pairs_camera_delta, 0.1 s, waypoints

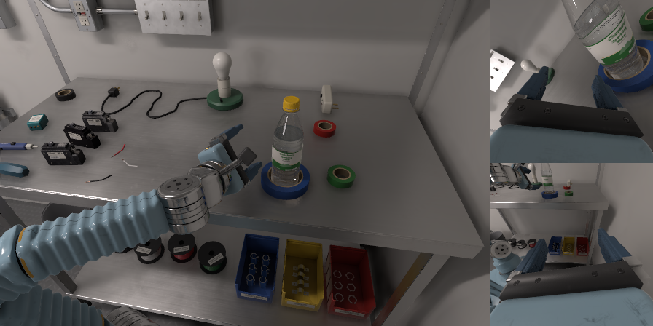R 172 363 201, 12 -48 87, 98 -9 -19, 94. L 1 -32 630, 43 -43 79, 45 86 23, 83. Camera 1382, -3 -76 -65

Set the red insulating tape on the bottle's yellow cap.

R: position x=+0 y=+0 z=+0 rotation rx=-0.1 ry=+0.1 rz=+0.0 | L: position x=-1 y=-31 z=+37 rotation rx=-5.8 ry=+6.7 rz=-3.0
